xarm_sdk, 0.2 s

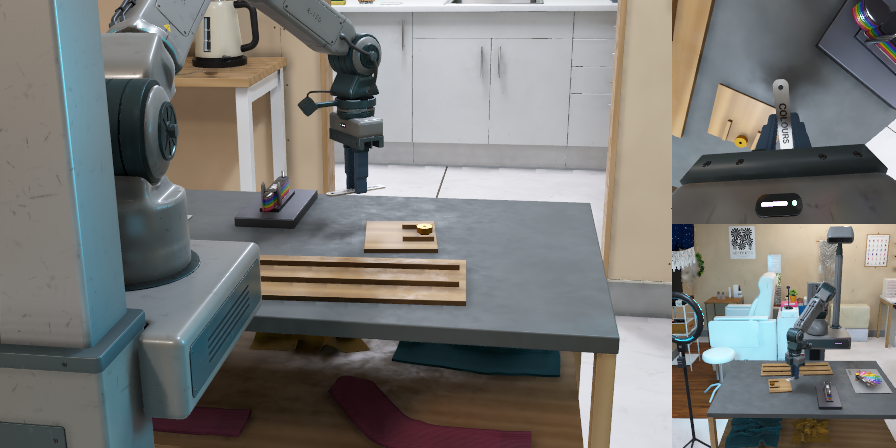R 641 -176 82, -1 0 -100, 80 61 -1, 19. Base. Camera -912 -427 508, 94 17 -30, 18 -98 -2
arm.set_servo_cartesian([640.9, -176.0, 82.0, -179.6, -0.2, 127.3])
arm.set_gripper_position(147)
base.move(0.0, 0.0, 0.0)

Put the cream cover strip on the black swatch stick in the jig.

arm.set_servo_cartesian([651.5, -148.4, 88.8, -179.6, -0.2, 103.8])
arm.set_gripper_position(78)
